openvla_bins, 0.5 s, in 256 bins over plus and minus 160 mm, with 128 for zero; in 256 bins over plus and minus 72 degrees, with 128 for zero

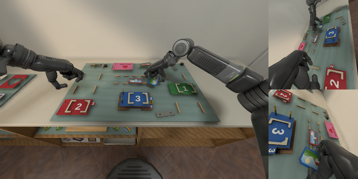R 119 -52 539, 5 75 66, -87 -29 40, 31, tips 15 15 108, 16 78 108, 6 45 64, -10 41 58, -22 41 53. L -262 -21 381, 0 66 75, -77 48 -42, 18, tips 17 -24 106, 17 -70 107, 7 -43 74, -9 -40 66, -21 -39 60. Base. Head 0 36. Camera 419, 0 -66 -75

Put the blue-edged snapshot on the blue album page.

103 143 100 130 84 80 43 128 128 128 128 128 128 128 128 128 128 128 128 128 128 128 128 128 128 128 128 128 46 128 128 128 128 128 128 128 128 128 128 128 128 128 128 128 128 128 128 128 128
